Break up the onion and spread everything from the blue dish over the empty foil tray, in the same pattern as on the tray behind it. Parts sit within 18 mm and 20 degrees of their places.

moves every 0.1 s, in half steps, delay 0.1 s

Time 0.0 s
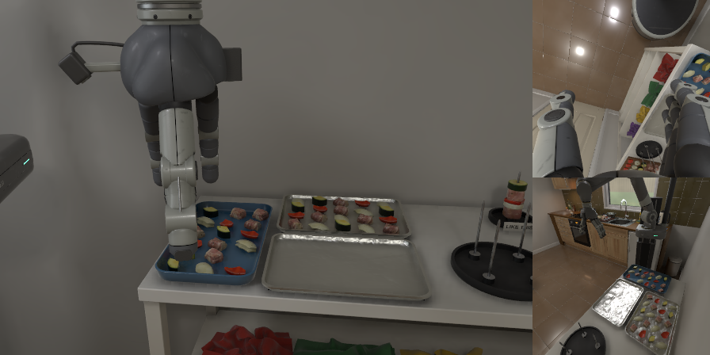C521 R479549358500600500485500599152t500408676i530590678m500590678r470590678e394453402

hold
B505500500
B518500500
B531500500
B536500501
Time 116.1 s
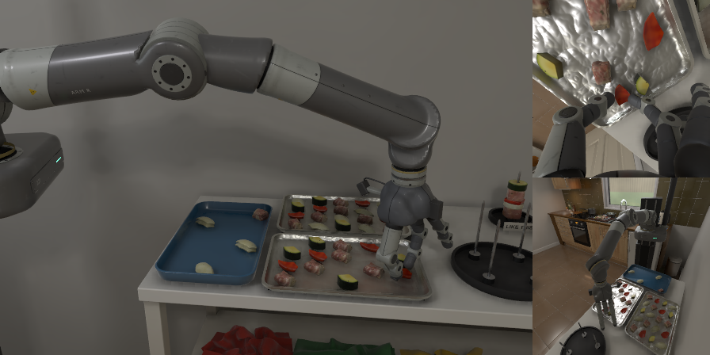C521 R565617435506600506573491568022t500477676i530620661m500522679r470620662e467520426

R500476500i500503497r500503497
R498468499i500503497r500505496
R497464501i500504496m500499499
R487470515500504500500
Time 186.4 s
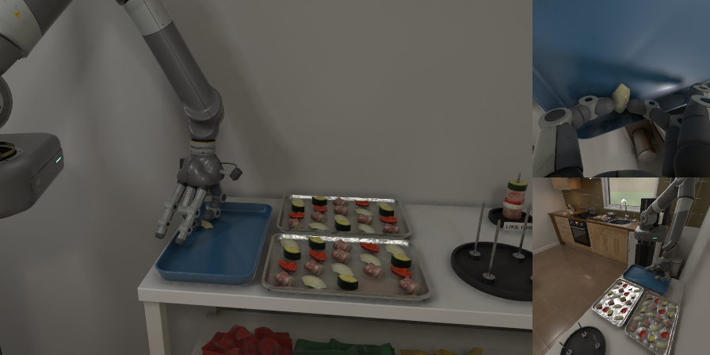C521 R461623492494599490451488413018t500477657i530614666m500519660r470609669e412470495

R500474500r500496502
R500464500
R509464492499492502500
R528474479500476500500
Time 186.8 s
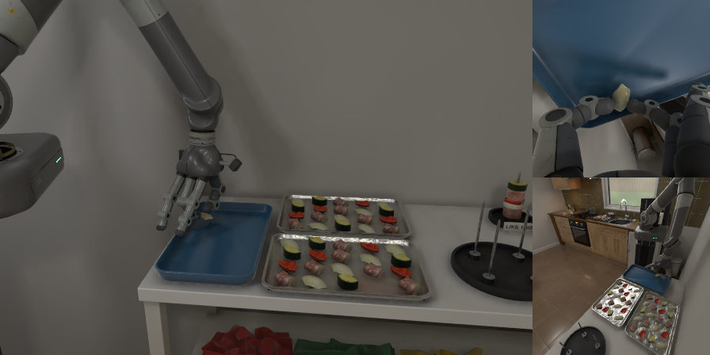C521 R461616491494599490454488412018t500477657i530614666m500519660r470605671e409466492

R556486459500450500500
R584488438500422500500
R599488428500408500500
R603490426500404500500
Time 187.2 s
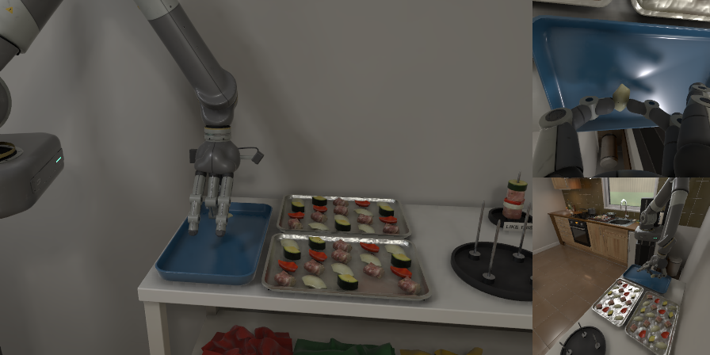C521 R478613479500599488505488401018t500478657i530614666m500519660r470605671e419465482

R599492428502406501500
R596494431503410499500
R593494431501414498500
R589496434501416498500
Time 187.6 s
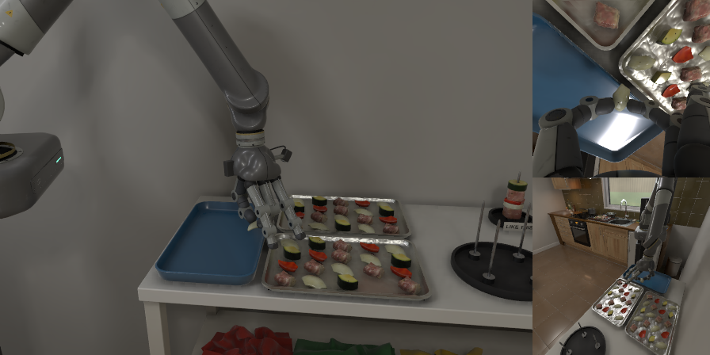C521 R500611463507599492568489428018t500478657i530614666m500518660r470605671e432466464

R591496435500414500500
R591498435500414500500
R588500435503418499500
R585500436503420499500
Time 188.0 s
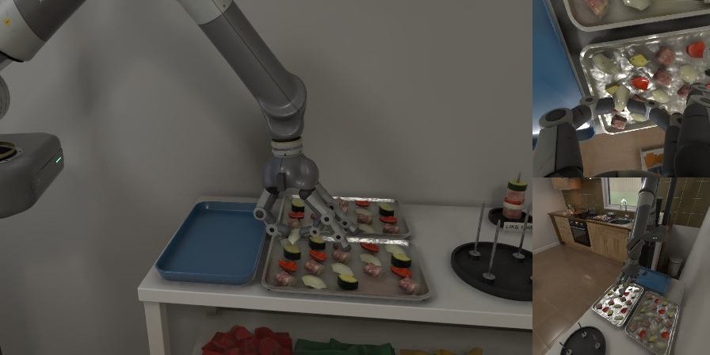C521 R519611449510599498598490484018t500478657i530614666m500518660r470605671e443472444

R583500440501422498500
R582502441501422498500
R580504442500424500500e538566411
R580506442500424500500e536580401
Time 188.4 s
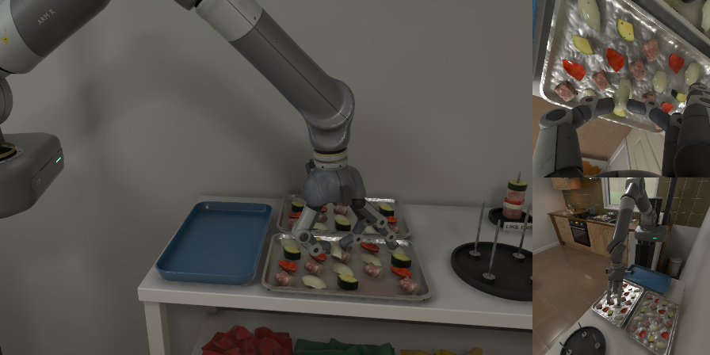C521 R538611436509600504590490542017t500478657i530614666m500518660r470605671e452484425

R576508445501430498500e531586414
R557508457501448498500e524572447
R536512474501466498500
R517520491499482497500
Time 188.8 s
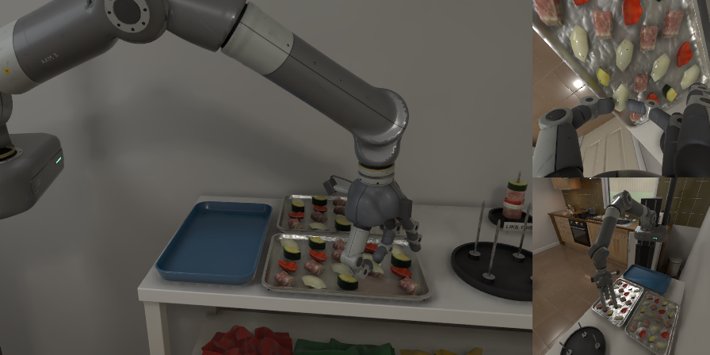C521 R550613426506599509565490575017t500478657i530614666m500518660r470605671e458501412

R504528498
R500528500t500502500m500496498
R499524502
R499516502
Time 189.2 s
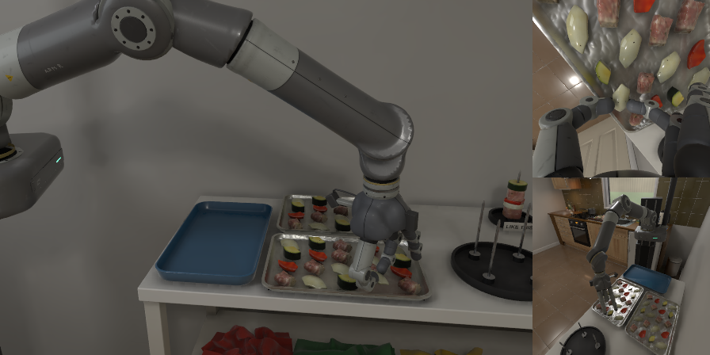C521 R551619425506599508563490577017t500478658i530614666m500518660r470605671e459504412

R500510500
hold
hold
hold
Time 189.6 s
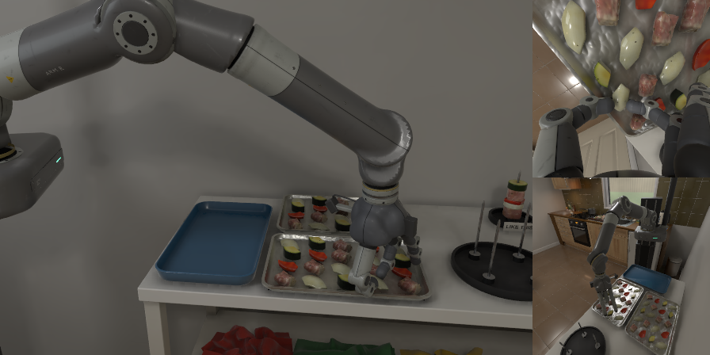C521 R551620426507599508563490577017t500478658i530614666m500518659r470605671e460505412

R499498502m500498499
Rt500501500m500499500
R500498500t500499500m500501500
Rt500497500m500503500
Rt500495500m500504500
Rt500497500i500504497m500505500r500507496
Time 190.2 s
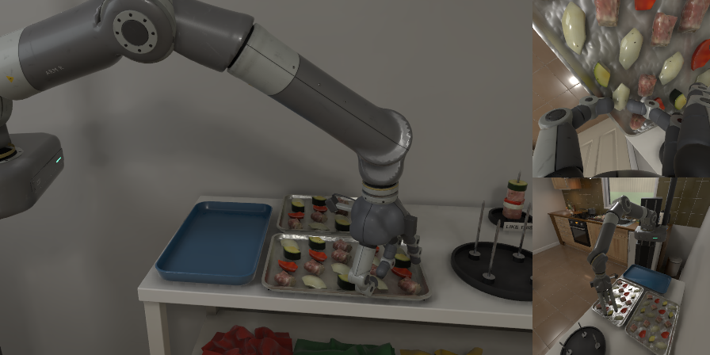C521 R551620426507599508563489577021t500475658i530614666m500520660r470605671e460505412

Ri500507494r500512493
R500498500i500507494r500513492
R500488500r500512491
R500476500i500505496r500508493
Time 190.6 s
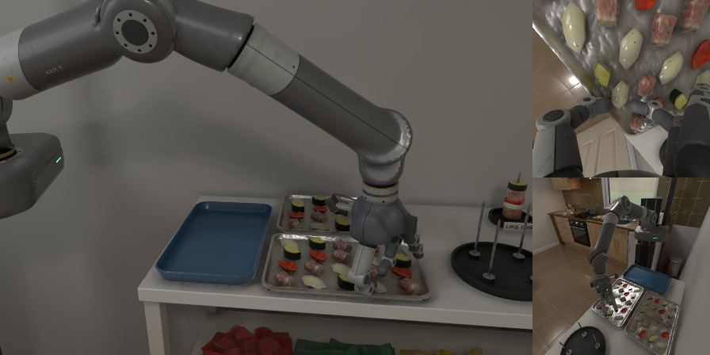C521 R551619426507599508563490577026t500474658i530618663m500523660r470619662e459504412

R500468500i500508493
R500464500i500505496r500503497
R500460500495500504500i500504496
R500456500491500508500r500501499
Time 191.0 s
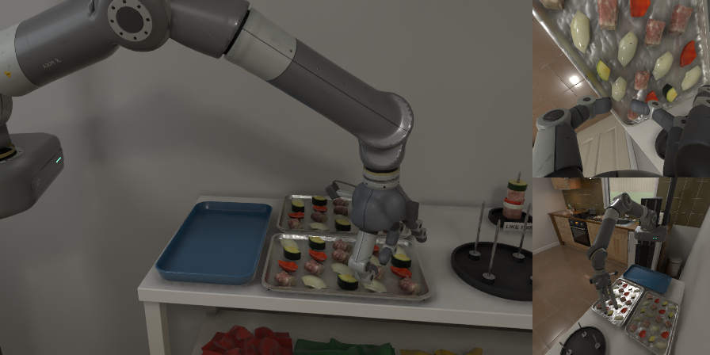C521 R551611425506600507563491577027t500474658i530623659m500524660r470624657e458500413

R501460503490500510500
R501466503491500508500
R500480500
hold
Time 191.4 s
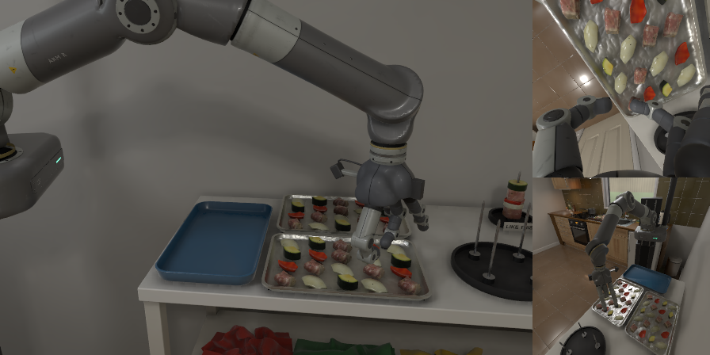C521 R551604426500600501564499577027t500474658i530624657m500524660r470624657e459499418

R501500498499500502500
R500500500
hold
R497498501t500496500m500505501
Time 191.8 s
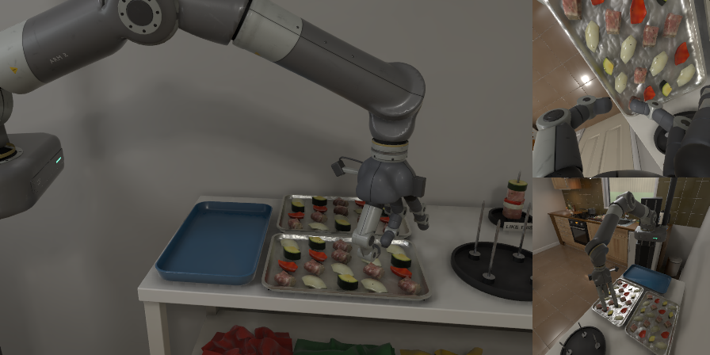C521 R551604426500600500564500577027t500474658i530625657m500524660r470624657e459499419

R491488508t500488501m500513503
R482474524t500485509m500521516
R468450544t500478517m500522517
R454434559
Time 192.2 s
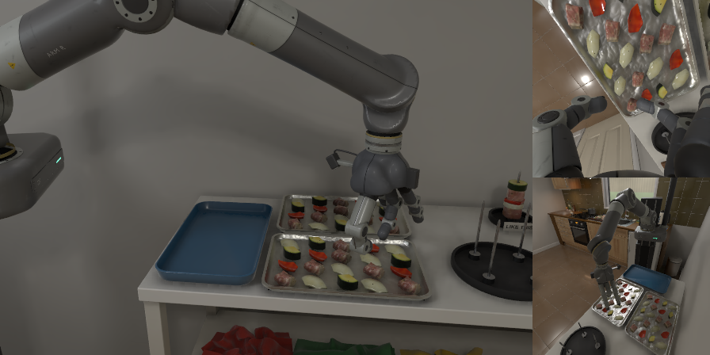C521 R547598431500600500564500577061t500459666i530625657m500544673r470624657e456492420

R450428563
R449428565
R450428566t500498501
R452432563t500501499
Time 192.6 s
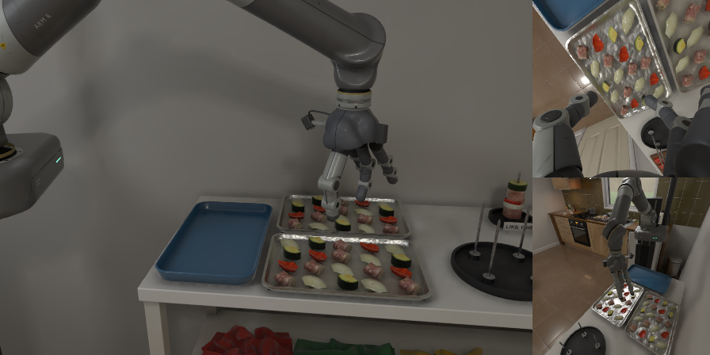C521 R536582445501600500564500577080t500447676i530625657m500550678r470624657e446476426

R464448546t500500499e471464511
R478468526
R492488509
hold
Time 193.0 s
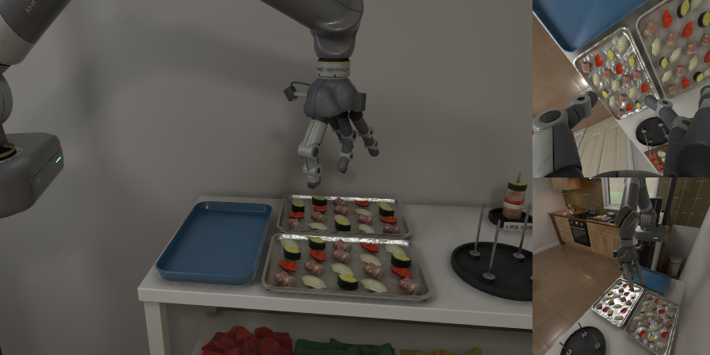C521 R530574452500600500564500577079t500447675i530625657m500550678r470624657e441470427

hold
hold
hold
hold
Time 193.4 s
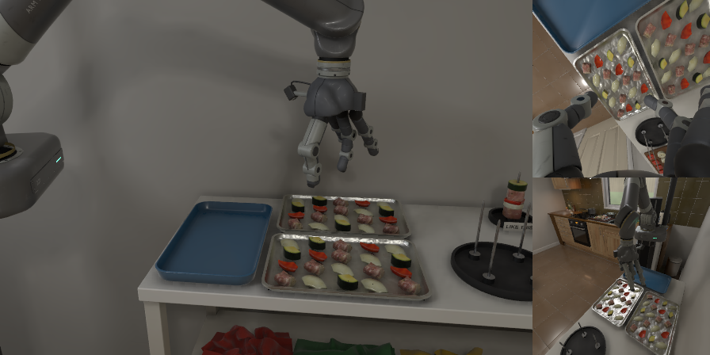C521 R530574452500600500564500577080t500447675i530625657m500550678r470624657e441470427

hold
hold
hold
hold
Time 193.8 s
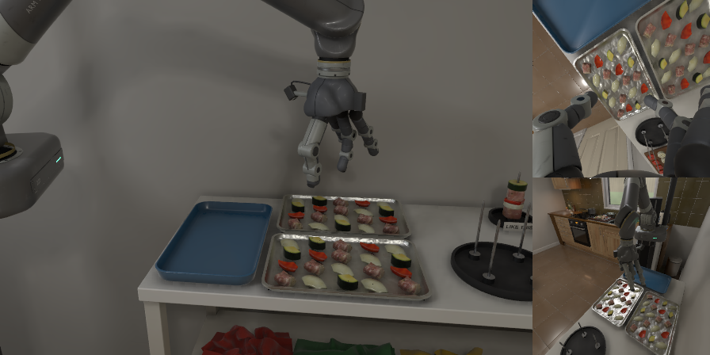C521 R530574452500600500564500577080t500447675i530625657m500550678r470624657e441470427

done
